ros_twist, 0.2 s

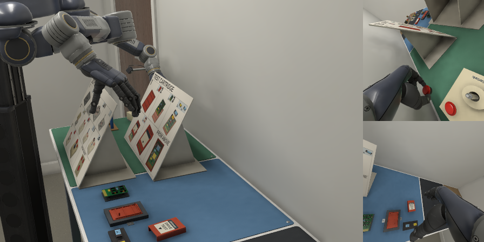R 392 -330 322, 0 0 -100, 100 0 0, 96, tips 15 -12 123, 21 106 124, 4 106 125, -13 107 122, -28 104 102. L 345 458 88, 19 8 -98, -39 92 -1, 13, tips 15 -26 124, 15 -64 126, 6 -44 64, -10 -41 58, -22 -41 53. Base. Camera 738 -1358 666, -16 93 -34, 99 15 -4

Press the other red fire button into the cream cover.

right_twist: {linear: {x: 0.000, y: 0.000, z: 0.000}, angular: {x: 0.00, y: 0.00, z: 0.00}}
right_gripper: {position: 0.096}
right_thumb: {thumb_x: 0.000, thumb_y: 0.000, thumb_z: 0.000}
right_index: {index_x: 0.000, index_y: 0.000, index_z: 0.000}
right_middle: {middle_x: 0.000, middle_y: 0.000, middle_z: 0.000}
right_ring: {ring_x: 0.000, ring_y: 0.000, ring_z: 0.000}
right_little: {little_x: 0.000, little_y: 0.000, little_z: 0.000}
left_twist: {linear: {x: -0.128, y: 0.165, z: 0.058}, angular: {x: 0.00, y: -0.01, z: 0.16}}
left_gripper: {position: 0.000}
left_thumb: {thumb_x: 0.000, thumb_y: 0.000, thumb_z: 0.000}
left_index: {index_x: 0.000, index_y: 0.000, index_z: 0.000}
left_middle: {middle_x: 0.000, middle_y: 0.000, middle_z: 0.000}
left_ring: {ring_x: 0.000, ring_y: 0.000, ring_z: 0.000}
left_little: {little_x: 0.000, little_y: 0.000, little_z: 0.000}
cmd_vel: {linear: {x: 0.000, y: 0.000}, angular: {z: 0.00}}
